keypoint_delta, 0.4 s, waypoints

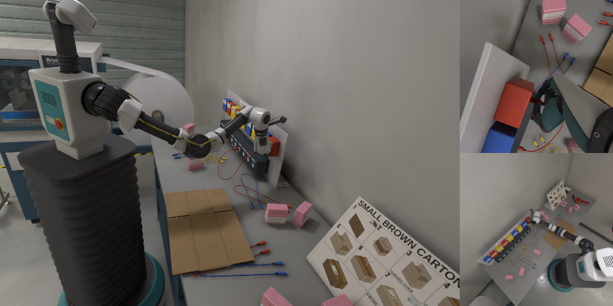R 224 566 1122, 10 66 74, 21 72 -66, 0, tips 16 37 105, 18 57 108, 7 43 64, -9 41 58, -20 38 54. Base. Camera 764, 4 47 88, 100 -9 0

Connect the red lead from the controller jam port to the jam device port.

R501499500499496503501502497t506524483i506473479m500500500r500500499l501500500 B501500500
